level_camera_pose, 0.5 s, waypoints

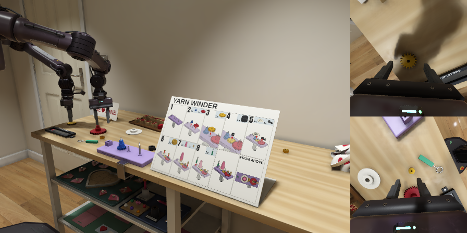R -378 395 1272, 3 100 -7, -91 -1 -42, 44. L -637 438 1506, 0 100 0, 34 0 -94, 84. Base. Camera 482, 0 28 96, 100 2 0
R406599568503600493409499458044 L341610626500600500534500406084 B500500500

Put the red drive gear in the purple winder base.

R392604589500600499409500458047
